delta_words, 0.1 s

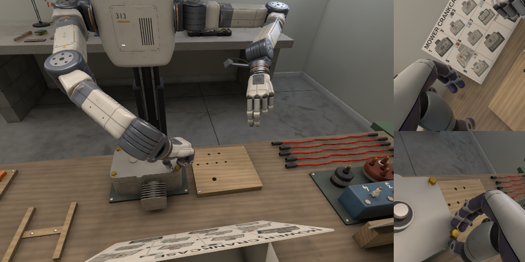R -48 487 425, 3 100 3, 65 -4 76, 18, tips 15 30 124, 24 63 125, 6 63 126, -10 40 66, -22 39 59. L 196 387 540, 15 94 -30, 29 25 92, 50, tips 15 -15 124, 24 -79 126, 6 -79 125, -10 -40 66, -21 -39 60. Base. Camera 604, 2 63 77, 100 -3 0

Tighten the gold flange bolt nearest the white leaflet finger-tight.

R left 1 down 8 tipaway 0 open 1t500500500i500500500m500500500r500500500l500501500 L down 1 open 1t500500500i500500500m500499500r500500499l500500500 B500500500
